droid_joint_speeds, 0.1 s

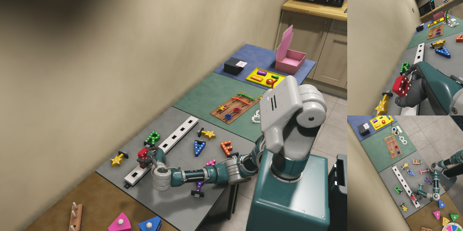R joints 20 18 -35 98 -44 -96 153, 595 -227 104, 88 -22 -42, -26 -97 -2, 45, tips 15 5 124, 15 88 125, 6 43 74, -10 41 64, -22 40 58. Torso joints 680. Base. Camera 125 501 1045, 31 -70 -64, -93 -38 -4

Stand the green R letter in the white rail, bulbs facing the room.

[-0.25, -0.14, 0.16, 0.23, -0.24, 0.02, -0.17, 0.54, 0.000, 0.000, 0.000, 0.000, 0.000, 0.000, 0.000, 0.000, 0.000, 0.000, 0.000, 0.000, 0.008, -0.003, 0.011, 0.000, 0.000, 0.000, 0.00]
